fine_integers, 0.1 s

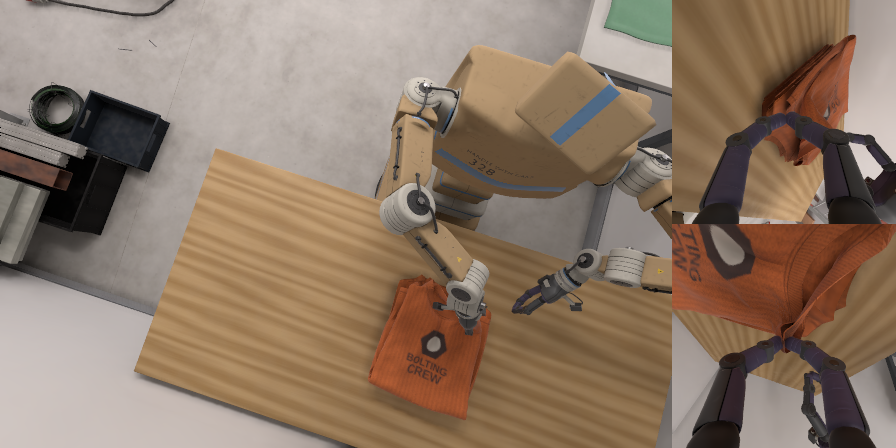R 496 56 155, 20 44 -87, -96 -8 -26, 0, tips 0 -8 145, 0 8 146. L 424 183 129, 65 -31 -70, 63 -29 72, 0, tips 0 9 146, 0 -4 145. Base. Camera 460 -356 1216, -10 -3 -99, -31 95 0
49554,5582,15457,-20014,17346,1945,0,0,-801,14549,0,833,14568,42411,18285,12883,20327,12915,5420,0,0,934,14596,0,-412,14500,0,0,0

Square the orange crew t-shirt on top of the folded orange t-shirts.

48722,6761,14517,-20037,17342,1958,0,0,85,14158,0,-480,13955,42404,18285,12874,20322,12915,5420,0,0,594,14435,0,-233,14496,-2,-3,-1
